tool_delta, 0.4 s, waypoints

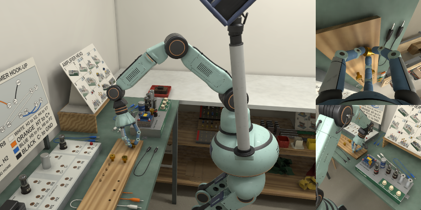R -136 768 1217, 27 91 -31, 59 -41 -69, 20, tips 0 -17 146, 16 9 147, -16 9 147. Base. Camera 1668, -1 42 91, 100 1 0

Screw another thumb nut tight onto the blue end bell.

R500500500500500500482t500504499i494496498m507496498 B500500500
